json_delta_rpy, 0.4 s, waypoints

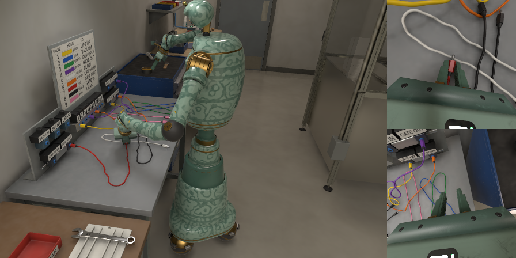R 410 -363 255, 50 0 -87, 0 -100 1, 26. L 410 233 16, 19 -50 -84, -94 -35 -1, 16. Base. Camera -84 1515 827, 9 -88 -47, -99 -13 5

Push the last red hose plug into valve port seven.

{"right": {"position": {"x": 0.5, "y": 0.3, "z": -0.1}}, "left": {"position": {"x": 1.4, "y": 0.3, "z": 11.6}, "rotation": {"roll": 0.1, "pitch": 0.0, "yaw": 0.0}, "grip": 0.00}, "base": {"forward": -0.1, "left": 0.0, "turn_left": 0.0}}
